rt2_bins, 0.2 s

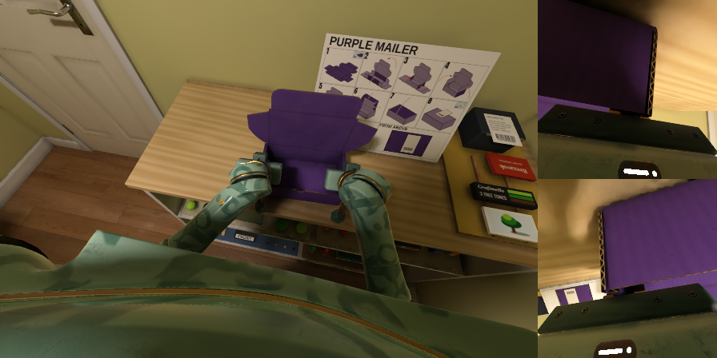R 464 -123 38, 64 4 -77, -5 100 0, 9. L 453 98 41, 69 3 -72, -5 100 -1, 9. Base. Camera 124 13 571, 47 10 -88, 21 -98 0

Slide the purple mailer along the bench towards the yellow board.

0 128 128 128 128 128 128 255 128 128 128 128 128 128 255 127 91 128
